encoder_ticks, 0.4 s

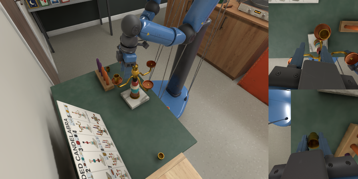R joints -27 6 77 2 -83 -84, 426 -36 836, 0 3 -100, 94 35 1, 29. L joints -2 19 98 1 -109 -9, 564 193 1049, 15 -2 -99, -19 -98 0, 43. Torso joints 826. Base. Camera 783 640 1519, -33 -55 -77, -86 51 0
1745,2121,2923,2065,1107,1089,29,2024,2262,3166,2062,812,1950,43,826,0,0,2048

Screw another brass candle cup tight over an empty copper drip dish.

1676,2082,3091,2108,967,986,19,2144,2145,3324,2076,831,1939,43,826,0,0,2048
